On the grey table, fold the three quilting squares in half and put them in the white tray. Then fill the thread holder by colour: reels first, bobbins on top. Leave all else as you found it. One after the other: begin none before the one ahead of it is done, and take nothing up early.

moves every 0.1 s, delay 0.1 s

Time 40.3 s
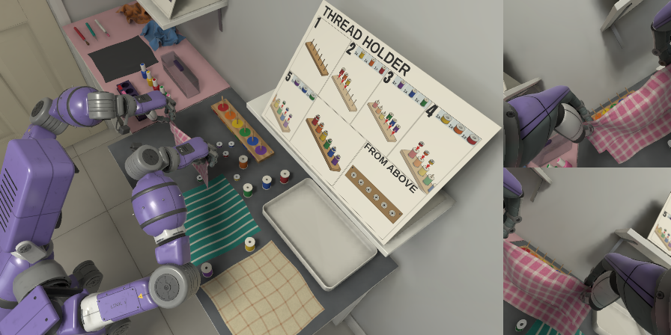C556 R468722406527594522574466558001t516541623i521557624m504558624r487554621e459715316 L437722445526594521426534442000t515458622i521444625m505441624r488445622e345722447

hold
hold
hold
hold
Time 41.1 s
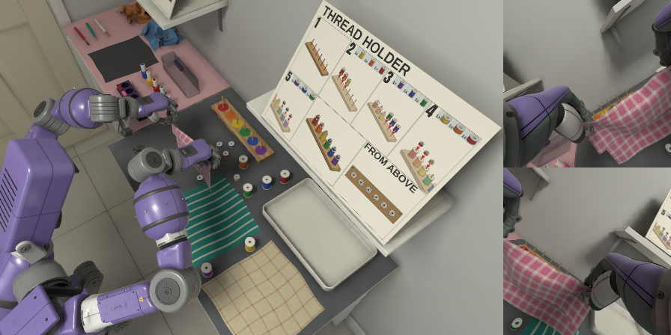C556 R470722405527594521574466558001t516541623i521557624m504558624r487554621e460715313 L439721444527594521427534441000t515458622i521444625m505441624r488445622e347722446

B504483498
B505479498
R501500500 B506475497
B507472496
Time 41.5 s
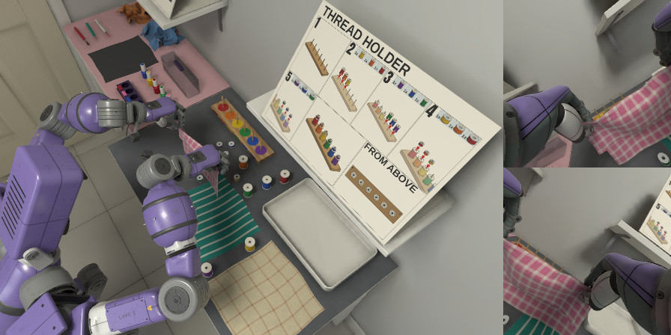C556 R477722399527594521574466558001t516541623i521557624m504558624r487554621e465715309 L446722438527594521426534442000t515458622i521444625m505441624r488445622e353722442

B507469496
B508466496
B509464496
B509463496
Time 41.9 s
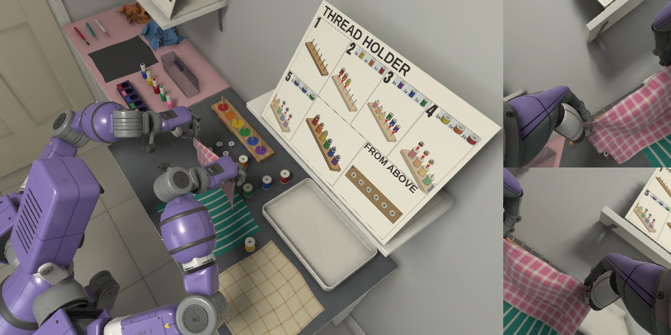C556 R489722389527594521575466557001t516541623i521557624m504558624r487554621e476715299 L459721429528594521425534443000t515458622i521444625m505441624r488445622e365722434

B509462496
B509461495
B509461495
B509462495
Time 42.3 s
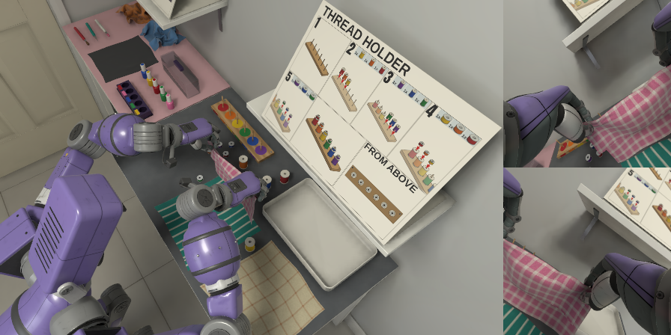C556 R504722377527594521576466556001t516541623i521557624m504558624r487554621e489715288 L474722417528594520425534444000t515458622i521444625m505441624r488445622e380722424

B509463496
B508466496
B508469496
B507471497
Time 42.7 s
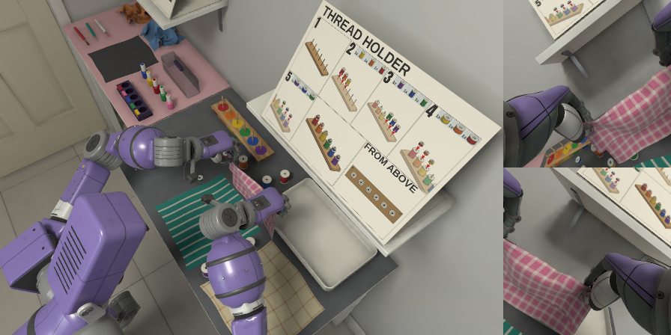C556 R517722366528594520576466555001t516541623i521557624m504558624r487554621e502715277 L488722406528594520424534445000t515458622i521444625m505441624r488445622e395722414

B506474497
B505478497
B504482498
B504486499
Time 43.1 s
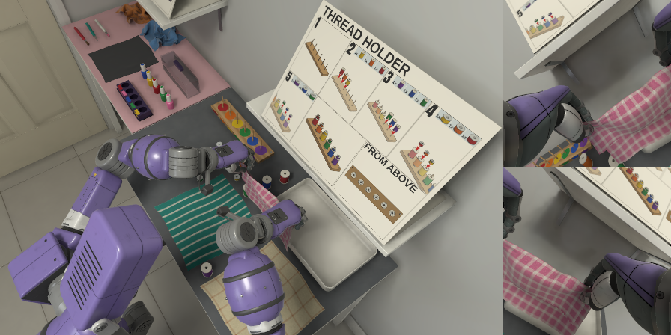C556 R526722358528594520577466554001t516541623i521557624m504558624r487554621e511715268 L498721399528594520423534446000t515458622i521444625m505441624r488445622e405722407

B503491499
hold
hold
hold
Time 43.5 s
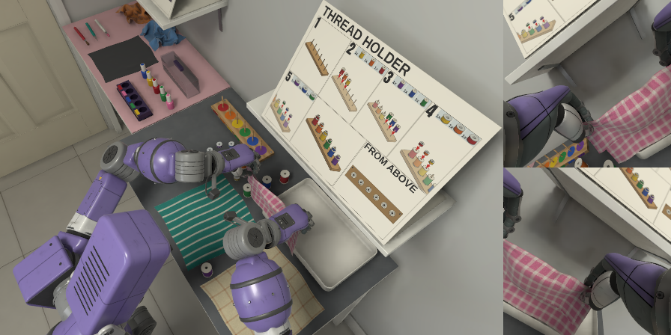C556 R529722356528594520577466554001t516541623i521557624m504558624r487554621e514715265 L501722396528594520423534446000t515458622i521444625m505441624r488445622e409722404

hold
hold
hold
hold
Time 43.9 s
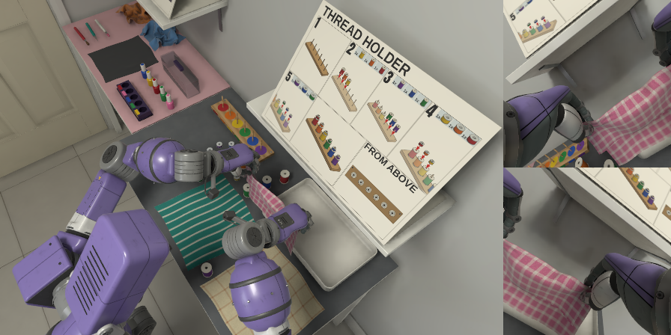C556 R529722356528594520577466554001t516541623i521557624m504558624r487554621e514715265 L500722397528594520423534446000t515458622i521444625m505441624r488445622e409722404

hold
hold
hold
hold
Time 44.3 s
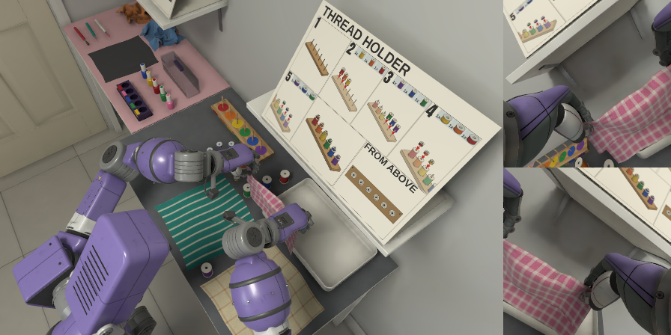C556 R529722356528594520577466554001t516541623i521557624m504558624r487554621e514715265 L500722397528594520423534446000t515458622i521444625m505441624r488445622e409722404

hold
hold
hold
L501500500
R504500497 L504500497
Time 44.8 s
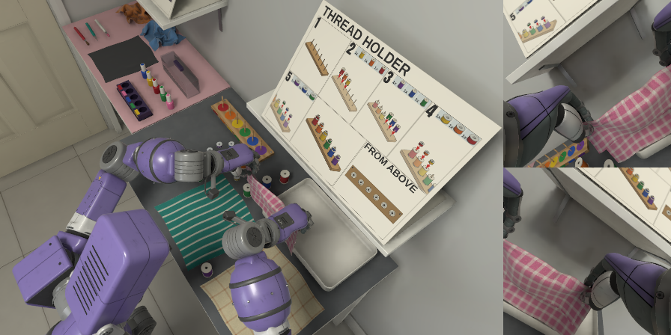C556 R529722356528594520577466554001t516541623i521557624m504558624r487554621e514715265 L500722397528594520423534446000t515458622i521444625m505441624r488445622e409722404

R509500494 L508500494
R513501491 L513501491
R515502490 L516501490
R517502489500501501500 L518502490500501501500
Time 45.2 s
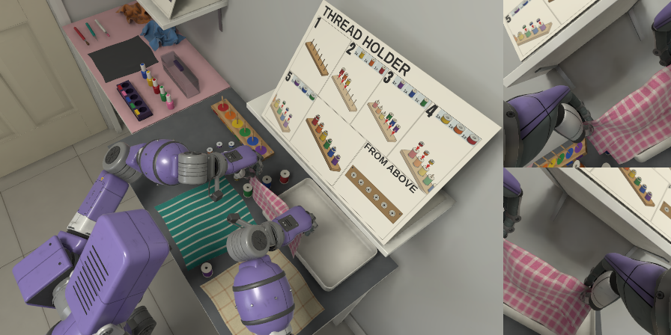C556 R532722354528594520577466554001t516541623i521557624m504558624r487554621e515716263 L504722395528594520423534446000t515458622i521444625m505441624r488445622e412721403

R518502489 L518502489
R519502488 L519502489
R519503488499500500500 L520502489499500500500
R519503489499501500500 L520503489
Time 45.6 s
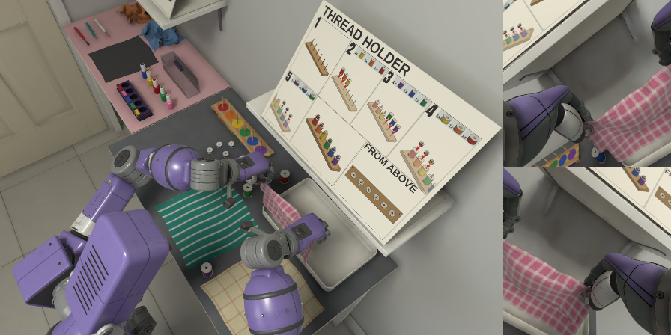C556 R540723349527594520578466553001t516541623i521557624m504558624r487554621e516719258 L511722390527594519423534446000t515458622i521444625m505441624r488445622e419720399

R519503490499501501500 L520504490499501500500
R518503491 L518504492e514497491
R516504493 L516504494500501501500e511496491
R513504496500501500500 L513504496
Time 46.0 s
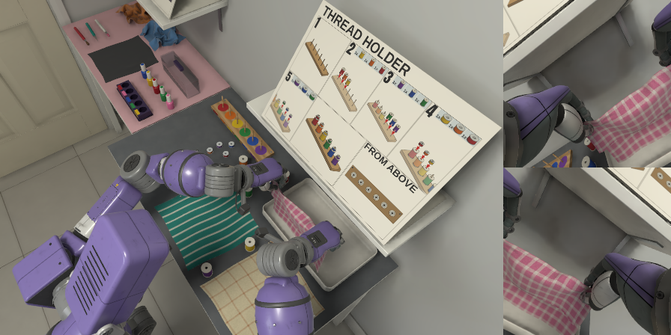C556 R548724345526595518578468553001t516541623i521557624m504558624r487554621e516720255 L520724386527595518422532446000t515458622i521444625m505441624r488445622e426720394

R511505498499501501500 L512505498
R508508500 L509509501499500501500
R506512501499500501500 L507512502499501501500
R506516502 L506515502499501501500
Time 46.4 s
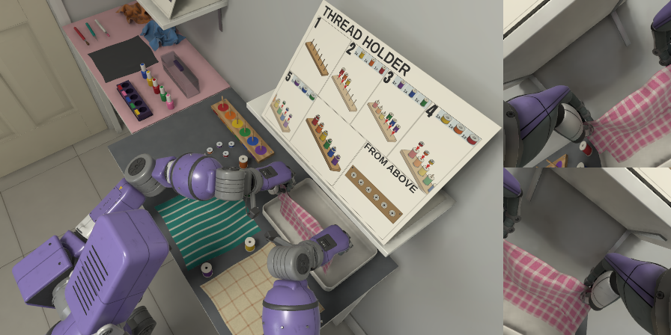C556 R552727344525595517579469553001t516541623i521557624m504558624r487554621e516722254 L525726385526595517421531447000t515458622i521444625m505441624r488445622e430720391

R506519503499501501500 L506518503
R505519503499501502500 L506519503499500501500
R505519503 L506519504499500502500
R507517503500500501500 L507516504
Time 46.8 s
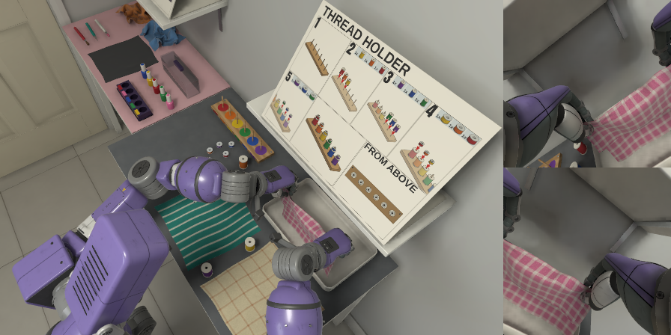C556 R555734344524596516580472553001t516541623i521557624m504558624r487554621e517725255 L527734386524596516420529447000t515458622i521444625m505441624r488445622e431724392

R508514504499500501500 L508515504499500501500
R508514505 L509514505
R508513506499500501500 L509513506499501501500
R509513507 L510513507
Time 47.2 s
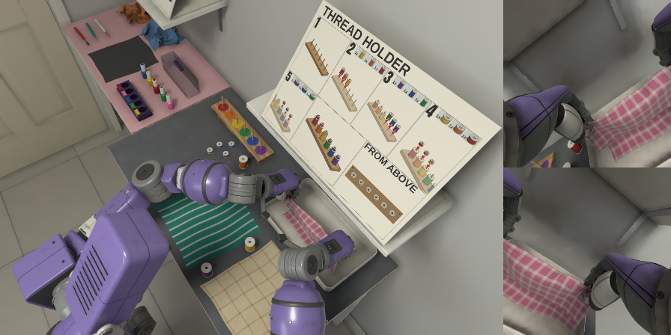C556 R557740346522596515581473553001t516541623i521557624m504558624r487554621e518727256 L530739388523596514420527447000t515458622i521444625m505441624r488445622e433727391

R510513507500500501500 L511512507500500501500
R511513507500500501500 L511513507
R511512507 L511512508499500501500
R511512509499500501500 L511512509
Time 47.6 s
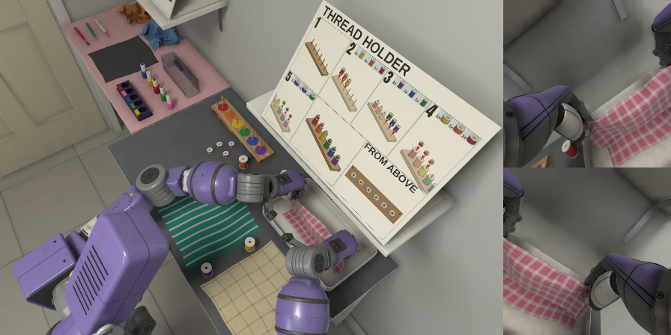C556 R562746349521597514581475553001t516541623i521557624m504558624r487554621e518730259 L535746391521597514419525447000t515458622i521444625m505441624r488445622e435730389

R511511509 L512512508e507501494
R512511508 L511512508500500501500
R511511508500500501500 L511510508
R511511508 L511510508
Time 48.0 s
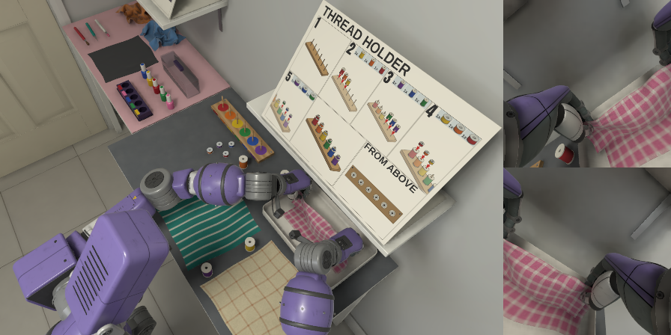C556 R567751353519597513581477553001t516541623i521557624m504558624r487554621e518731263 L540751394520597513419523447000t515458622i521444625m505441624r488445622e438731386

R511510508499501501500 L511510508499500500500
R511510507 L511510507499500501500
R510509508 L511510507
R510510507500500500500 L510510507500500501500
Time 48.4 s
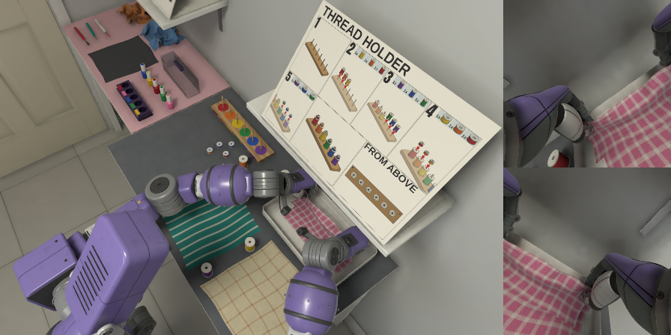C556 R571755356518598512582479553001t516541623i521557624m504558624r487554621e518733268 L544755398519598511418522447000t515458622i521444625m505441624r488445622e442732382

R509509507 L509509507
R508509505499500501500 L509508506
R507508505 L508508505499500500500
R506508505 L507508504499500501500
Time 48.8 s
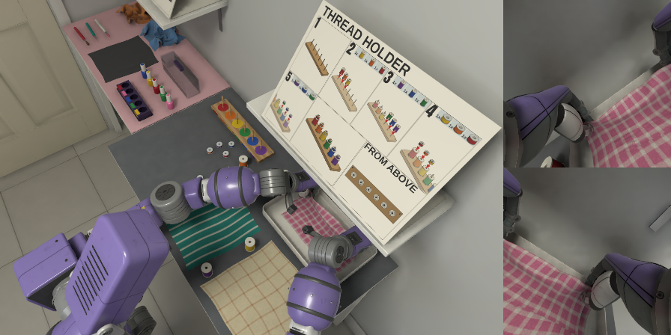C556 R575759359517598511582480553001t516541623i521557624m504558624r487554621e517734273 L548759401517598511418521447000t515458622i521444625m505441624r488445622e446733377

R506508504500500501500 L505508504
R505507503 L505507503
R504507503 L505507504500500501500
R503507503499500500500 L505506503
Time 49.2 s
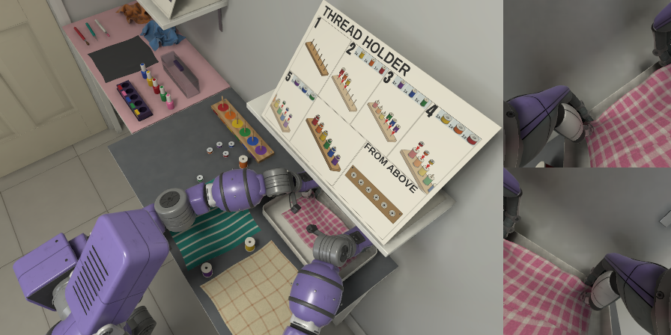C556 R578763360516598511583481553001t516541623i521557624m504558624r487554621e516735276 L550763402516598510418519446000t515458622i521444625m505441624r488445622e450733371

R503507502499500501500 L503506501e512494471
R503506502 L501507501e507498482
R503505502 L500508501t500497499
hold
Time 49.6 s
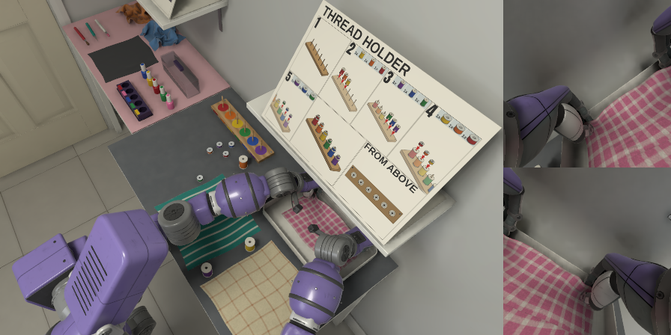C556 R579765361515598510583482553001t516541623i521557624m504558624r487554621e516736279 L552764403516598510418519447000t515459622i521444625m505443623r488445622e454730360

hold
hold
hold
hold
Le497502508
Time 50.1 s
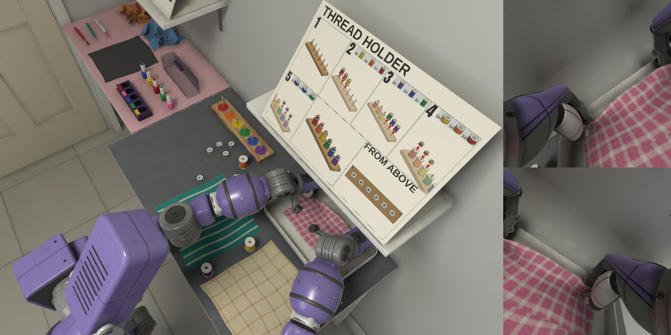C556 R579766362515598510583482553001t516541623i521557624m504558624r487554621e516736279 L552765403515598510418518446000t515458622i521444625m505442624r488445622e454731360

hold
R500501500 L500501500
R501502500
Rt499500500i501500500r500501500 L500502499t500499500i500501499r500499500
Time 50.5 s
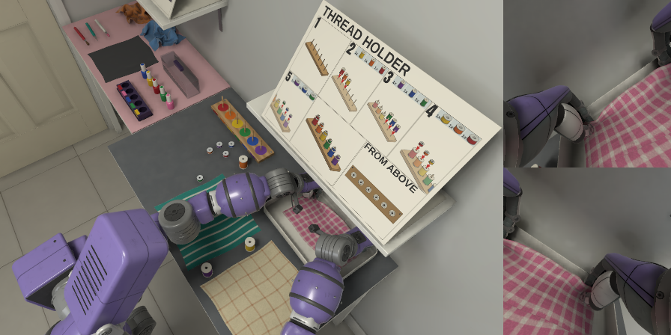C556 R579766362515598510583482553001t516541623i521557624m504558624r487554621e515736279 L552765403516598510418518446000t515458622i521444625m505442624r488445622e454731362

R501501501t499495502i500503501m500502501r500505500 Lt500505501i500497500m499498501r500496500
R501501501t499492502i500504501r500506500 Lt500508502i500495501m499497501r500494500
Rt499492502i500504501m500503501r500506500 L500502500t500509502i500494501m500496501r500494500
R500502500t500492501i500503500m500504500r500504500 Lm500495501r500495500
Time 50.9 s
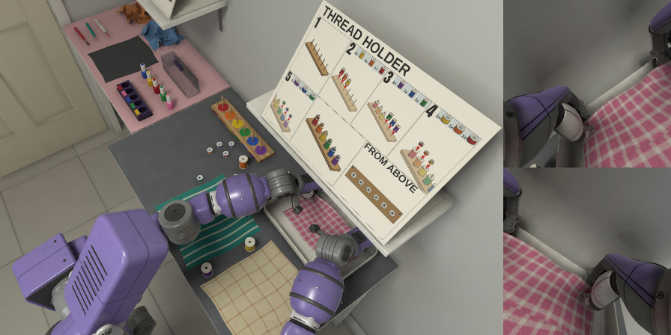C556 R580766362515598510583482553005t515539623i521558625m504559625r487557621e515736279 L552766403515598510418518446003t515461623i521443624m504442624r488443621e454731362

Rt500492500m500504500 Lm500495501
Rt500492500m500504500 L500501500t500502500r500499500e500503504
Rt500493501m500504501 Lt500502500m500496501e500503504
Rt500494501
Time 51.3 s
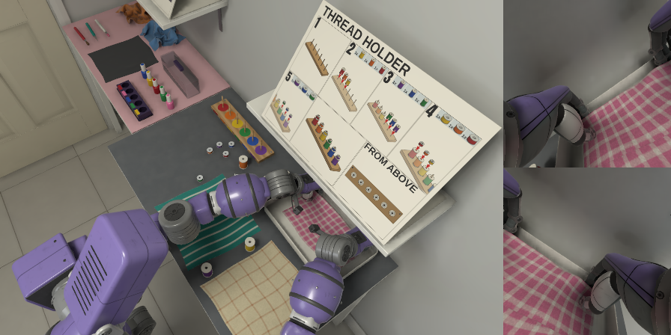C556 R579766362515598510583482553013t515533623i521562625m504561624r487562621e515736279 L552766403515598510417518447014t515467624i521438625m504438625r488437622e453732362

Rt500494501m500504501 Lt500502500
R501503500t500495501m500504501
Rt500495502
Rm500504502
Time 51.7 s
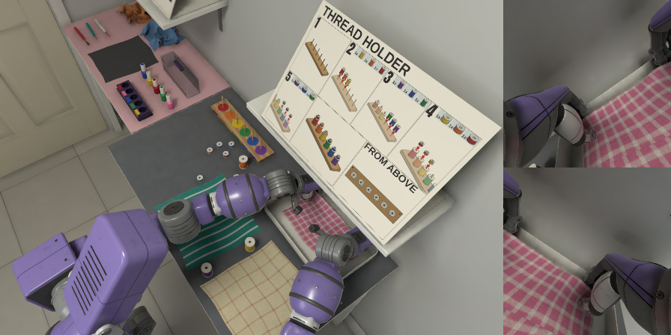C556 R579766362515598510583482553016t515531623i521562625m504562625r487562621e515736279 L552766403516598510418519446016t515469624i521438625m504437625r488437621e453732363

Ri500501500m500505502r500502500 Lt500503500i500498500m500496501r500498500
hold
R501503499t500493501i500502500m500506501r500502500 L500501499t500505501i500497500m500495501r500497500
R500503499i500502500 L500500498m500495501
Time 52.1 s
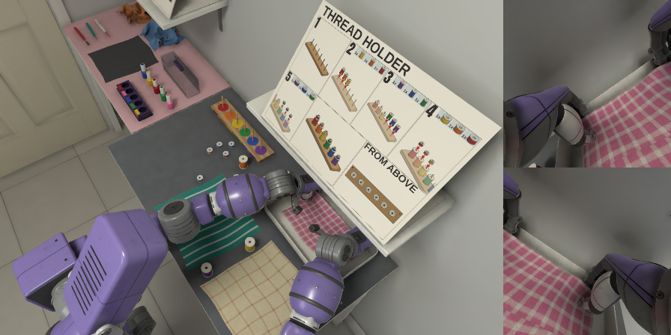C556 R579766362515598510583482553017t515531624i521563625m504563625r487564621e515736279 L552766403516598510418518446019t515470624i521436625m504436625r488435622e453732363

R500503498t500491501i500503500m500507500r500502500 L499501498t500505500i500497500m500494500r500497500
R500503498m499507501 L499501497t500505500i500498500r500498500
R500503497t500491501i500502500m499508501r500503500 L498501498t500505500i500498500m500495500r500498500e492503513
R500503497 L498500497500500500500t500505500i500498500m500496500r500498500e494500512
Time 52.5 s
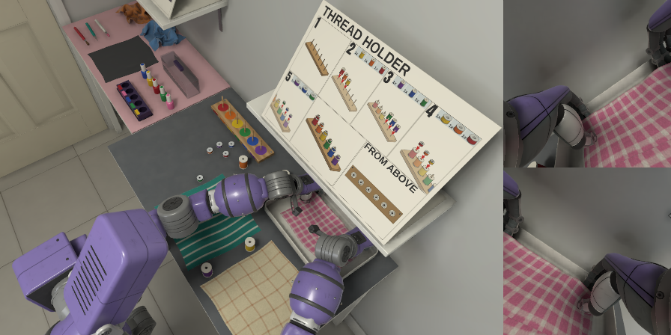C556 R579766361515598510583482553024t515527625i521566625m504566625r487566621e516736278 L551766402516598510418519446027t515474624i521433625m504431625r488432622e451735368

R500503496t500492500i500502500m500507500r500502500 L498500497t500506501i500497500r500497500e495500509
R500503496 L499500496m500501500e496501506
R499503497t499493500i500502500m500505500r500502500 L499500497t501505501i500497500m500501500r500497500e495500506
R499503497 L499501497t501504500
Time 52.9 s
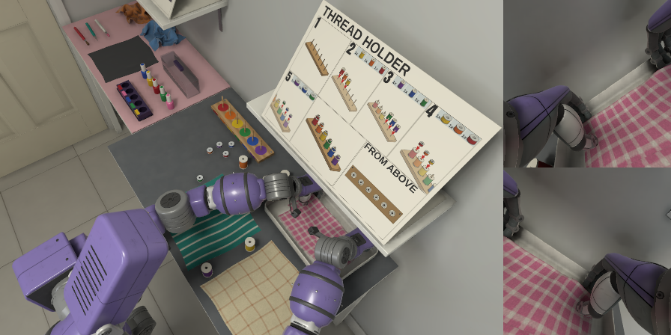C556 R578765360515598510583482553032t516523624i521568625m504572625r487569621e516736277 L550765400516598510418519446035t514479625i521430625m504428626r488429622e449735372

R499502497t499494501i500502501m500503501r500502500 L498501497t501505500i500497500m500498500r500497500
Ri500502500m500501500
R500503498t499494501i500503500m500498500r500502500 L499501498t501505500i500497500m500497500r500497500
R500503498i500502500m500497500 L499501498
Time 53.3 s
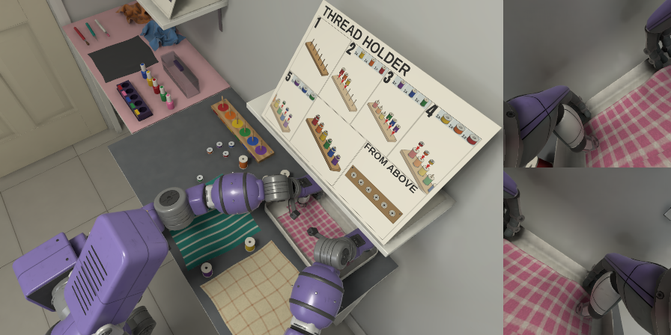C556 R578765359515598510583482553037t515520625i521570625m504575626r487571621e516736275 L550765399516598510418519446040t515482625i521427625m504427626r488426622e448735374

R500503498
Rt500497500m500499500 L500501500t501502500
R500503499 Lt500501500
Rt500498500
Lt501500500
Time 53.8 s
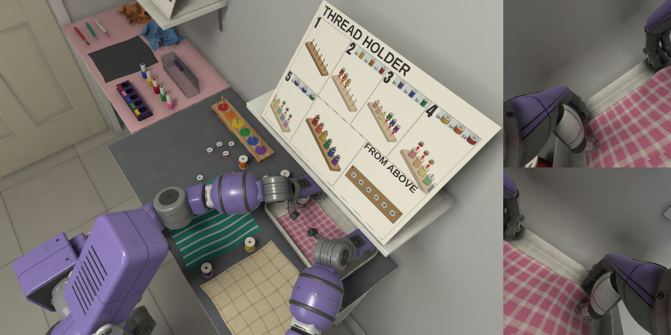C556 R578765358515598510583482553038t515520625i521572626m504572626r487572621e517736275 L549765398516598510418519446043t515483624i521425625m504425626r488424622e447736375

Ri500501500m500501500r500501500 Lt500501500i500499500m500499500r500499500
R500502499 L501499500
R499501498t499497500i500502500m500501500r500502500 L501496499500501500500t500502500i500498500m500498500r500498500
R499499498 L501494499t500501500
R499498498t499496500i500502500m500502500r500502500 L500493499501502499500t500501500i500498500m500497500r500498500
R498496498t500497500 L500494499501502499500
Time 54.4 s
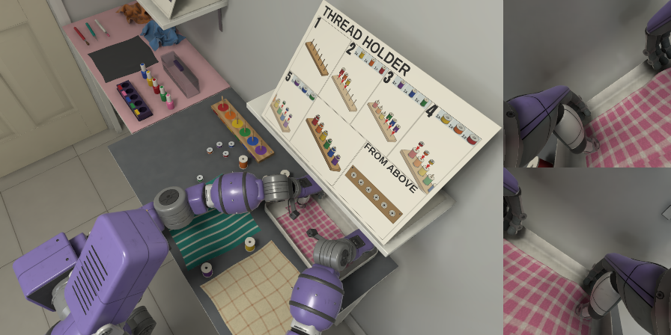C556 R577765358515598510583482553040t515518624i521574626m504573626r487574621e517736274 L549764398516598510417518447046t515485624i521423625m504423626r488423622e448735374

R498495497t501500500i500502500m500502500r500502500 L499496500500502499500t500502500i500497500m500497500r500497500
R498494497 L498497499500503499500
R497494497m500502500r500502500 L496499499500504500500t500502500i500497500m500498500r500498500
R497494497i500501500 L494500499500505500500t500503500i500497500m500497500r500497500
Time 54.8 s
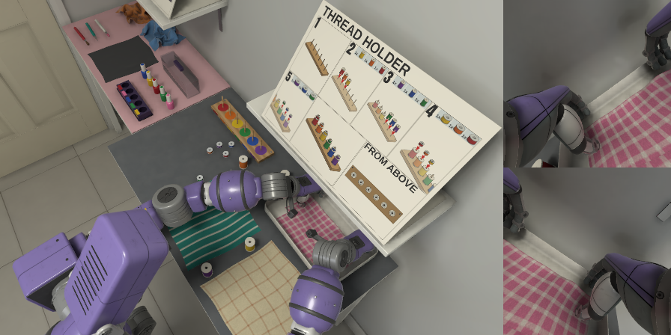C556 R577763357515598510583482553044t515516625i521576626m504576626r487576621e517735272 L549762398517598510416520450051t515486624i521421625m504420626r487420622e446735377

R497494496t500499500i500502500m500502500r500502500 L492501499500506499500t500502500m500498500r500498500
R497494496 L490501500500506499500t500505500i500496500m500496500r500495500
R497493496t500498500i500502500m500502500r500502500 L490501500500506499500t500502500i500498500m500498500r500498500
R497493496t500498500 L490500499501506499500t500505500i500495500m500495500r500495500
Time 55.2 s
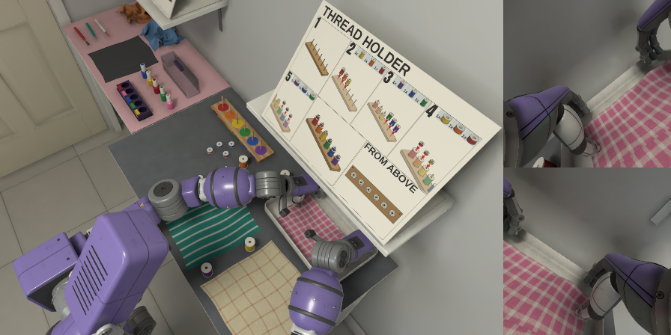C556 R575761356515598510583482553046t515516625i521577626m504578626r487578621e517734270 L546762397519598509412521456056t515488624i521418625m504418626r487417622e442737383

R497493496t500498500i500502500r500502500 L491501499501505500500t500502500i500498500m500498500r500498500
R497494497t500498500m500501500 L493501500500504500500t500504500i500497500m500497500r500497500
R497494497t500498500i500502500m500502500r500502500 L495500500m500498500r500498500
R497494496 L497501500
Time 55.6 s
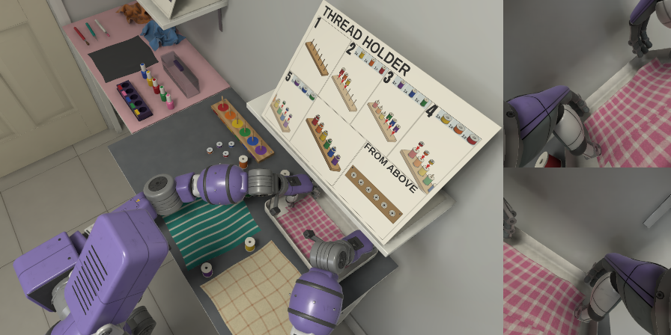C556 R574758354515598510583482553050t515514625i521580626m504579626r487580621e517733269 L542762397520597509409522464065t515493624i521413625m504413626r487413622e437739388

R498495496t500498500i500502500m500502500r500502500 L499502499500501500500
R498495497 L500503500
R498495498t500498500i500502500m500502500r500502500 L500503500
R498496498 L500504500
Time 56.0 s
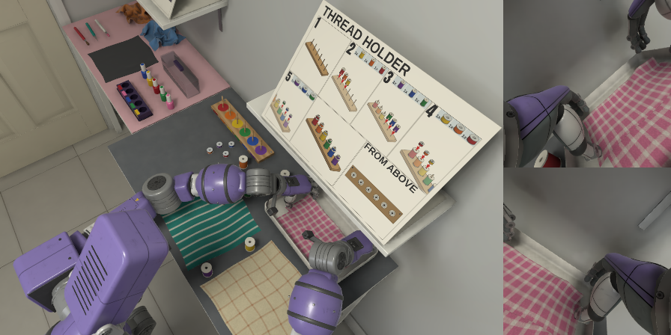C556 R573755352515598510583482553054t515512625i521582626m504581626r487582621e518732267 L542763397521597508409522465068t515495624i521412625m504412626r487411622e436740389

R498497498t500498500i500502500m500502500r500502500 L500505500
R498497499t500498500 L500504500
R499498499 L500502500
L500502500
